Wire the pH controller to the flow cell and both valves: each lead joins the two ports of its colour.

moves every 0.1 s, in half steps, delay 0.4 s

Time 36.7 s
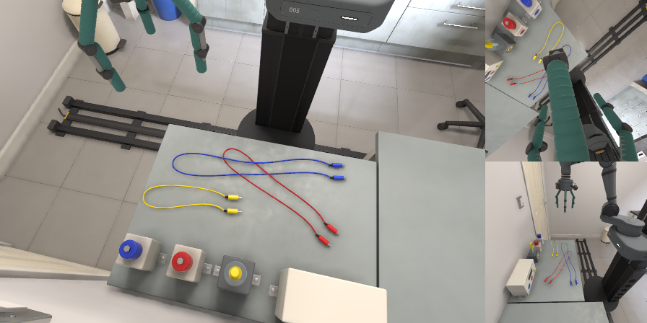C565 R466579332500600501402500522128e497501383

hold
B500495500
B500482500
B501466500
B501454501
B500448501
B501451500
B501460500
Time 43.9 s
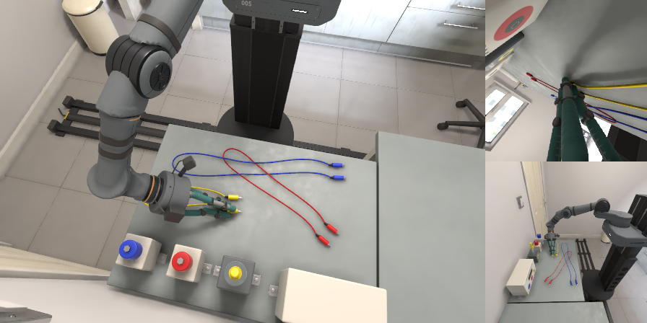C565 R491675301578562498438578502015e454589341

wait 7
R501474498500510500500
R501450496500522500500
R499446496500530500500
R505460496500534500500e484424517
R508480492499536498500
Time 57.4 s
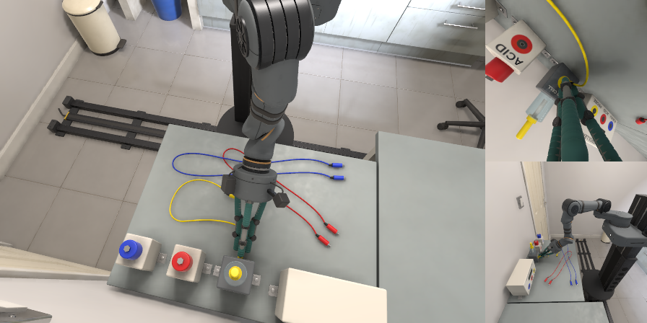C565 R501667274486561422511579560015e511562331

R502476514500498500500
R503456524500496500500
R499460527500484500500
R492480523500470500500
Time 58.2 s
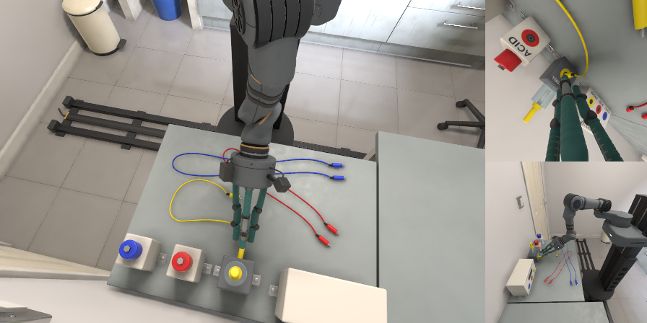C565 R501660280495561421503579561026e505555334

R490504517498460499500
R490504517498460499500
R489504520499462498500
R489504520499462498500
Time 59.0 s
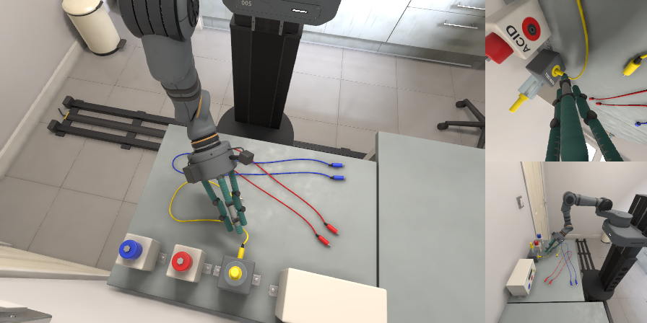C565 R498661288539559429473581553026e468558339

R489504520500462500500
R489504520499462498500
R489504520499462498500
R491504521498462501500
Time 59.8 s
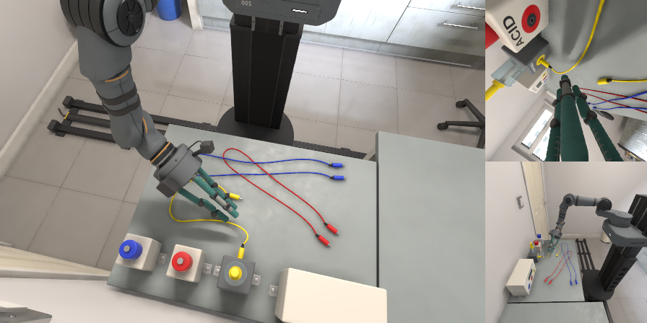C565 R493662296573556460452583528026e448565345

R479518537500466500500
R476524540500468500500
R477524536498476501500
R483518528498482501500
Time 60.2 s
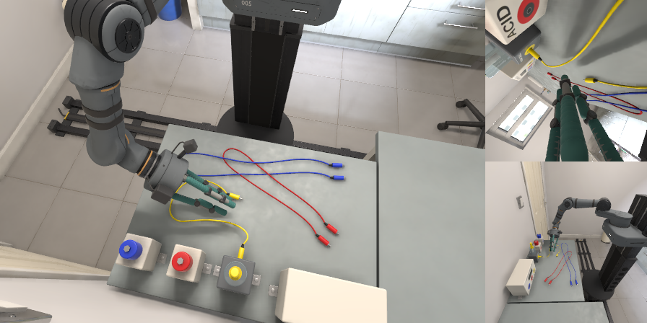C565 R490664302581555481447584513026e446574345

R490508515500490500500
hold
hold
hold
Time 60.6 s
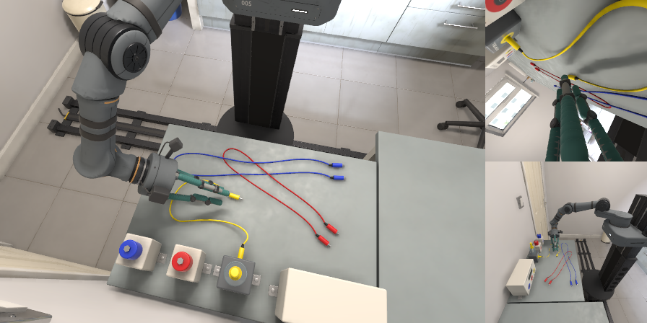C565 R485669310584555497445584502026e445584346

hold
hold
R508504500500508500500
R515506502499518498500
R518506505499522498500
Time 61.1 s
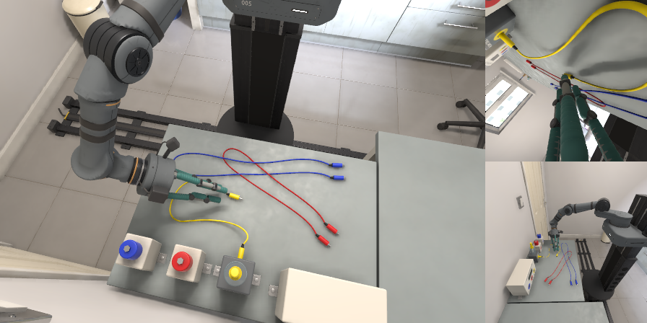C565 R485669311584555498445584501026e445586347

R518506505500524500500
R520506505501524502500
R518508505500522500500
R514518504500516500500
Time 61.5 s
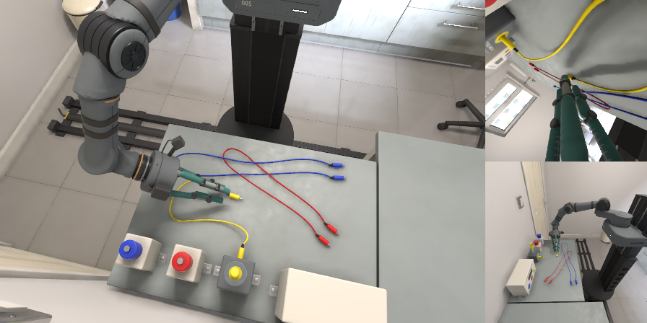C565 R488670311584554489447584507026e443581347

R511526501500510500500
R508520500
R504510499500502500474
hold
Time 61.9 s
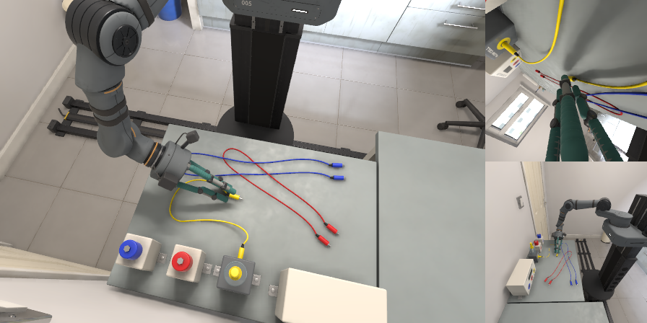C565 R492672312580554476448584515026e443577348

hold
R501504498
hold
hold
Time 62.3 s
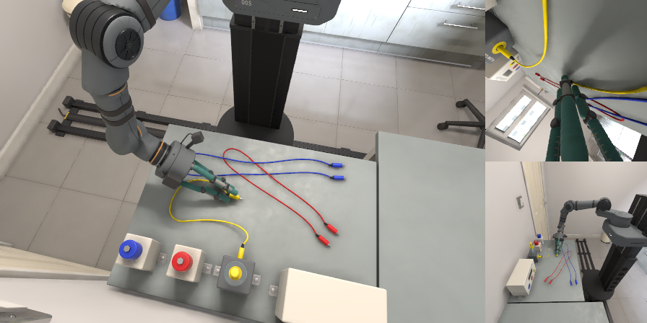C565 R493675312580554474448584517019e443579348

hold
hold
hold
hold
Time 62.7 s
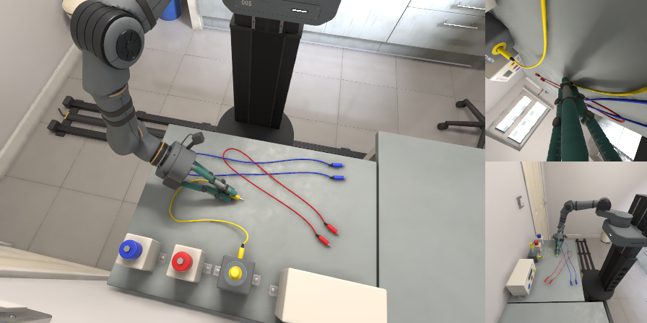C565 R493675312580554474448584516015e443579348

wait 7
R499474498500506500500
R501444498500512500500
R512426492500520500500
R526430489499528498500
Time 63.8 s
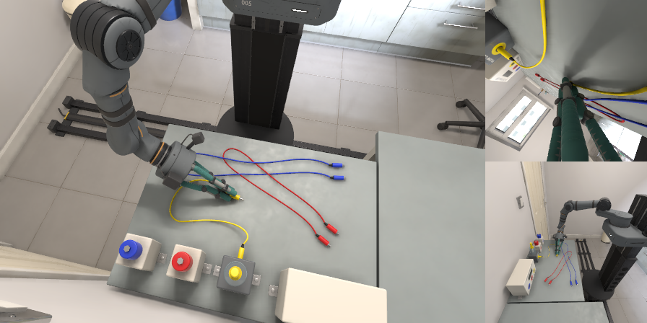C565 R493675312580554474449584517014e443579348

R540456480499534498500
R547482476501536496500
R551496475501536496500
R549500474499538498500
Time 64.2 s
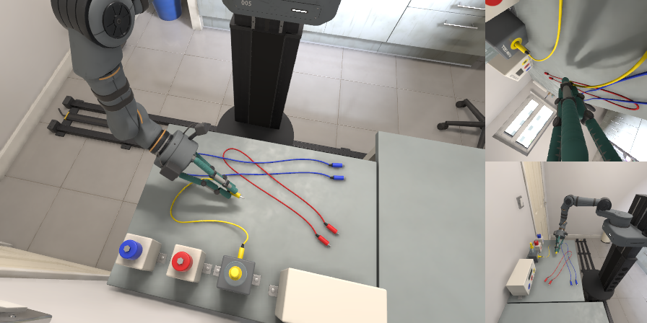C565 R495662310574555462451584524014e445563348

R549502474500538500500
R549502474500538500500e611512475
R549500474500538500500e630510480
R547498474498540499500
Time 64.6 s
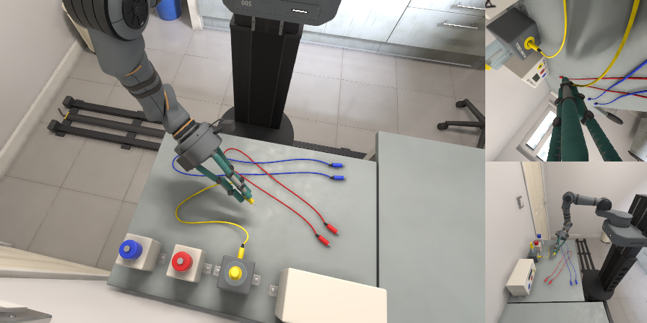C565 R505659305562554443460584537015e457560341

R547500474498540499500
R550502471498540501500
R551500473500540500500
R549498476498540499500
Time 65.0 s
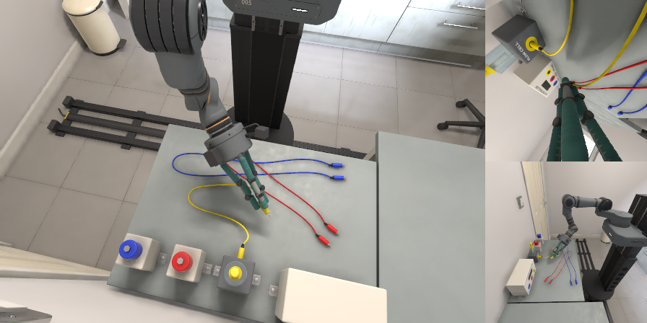C565 R515659300544555429472584547015e482562334

R549496474498540499500
R549498474499540498500
R549504468499540498500
R543510461499538498500
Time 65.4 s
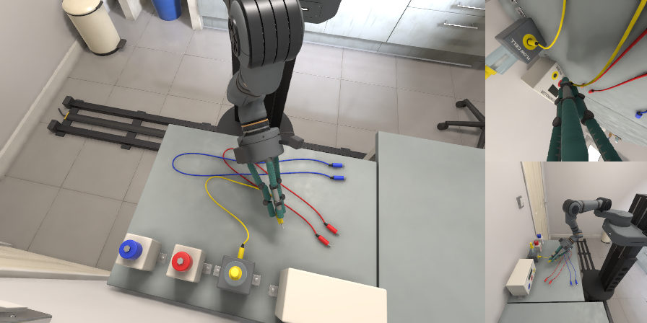C565 R525660294523555420485584553015e516563334

R534520451499532498500
R525528441501526498500
R515528444501520498500
R508522454499514498500
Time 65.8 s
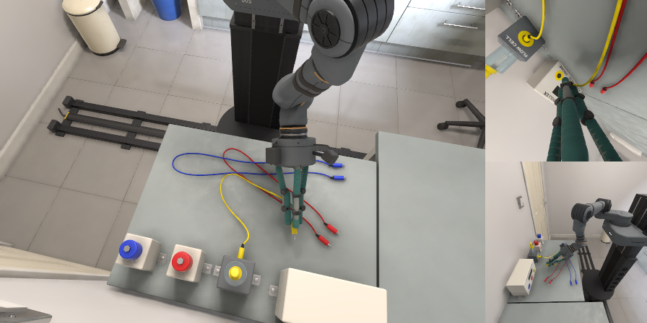C565 R534661287500554416499584554015e542562339

R503512474
hold
hold
hold
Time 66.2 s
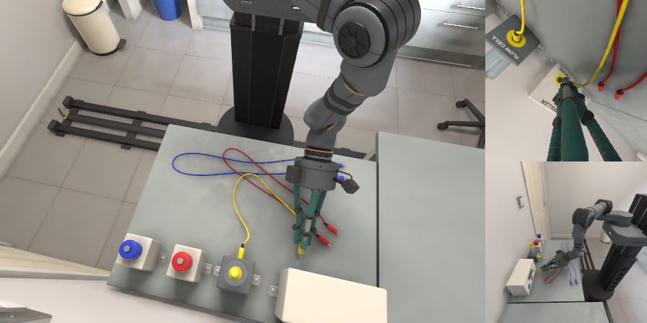C565 R538666276486554417508584554015e547566337

hold
hold
hold
hold
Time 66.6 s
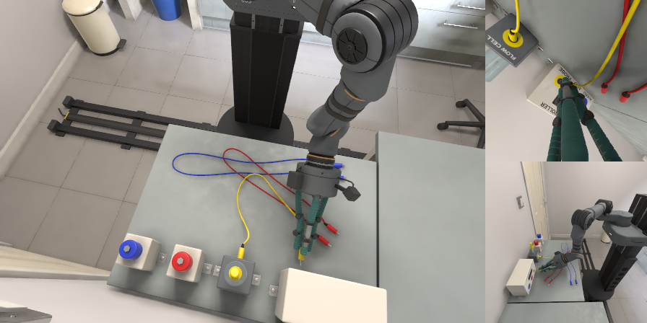C565 R538667275486554417508584553015e547567336

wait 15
R499500498
R500502494
R499502488
R498502486
R498500486502500499500
R496500487
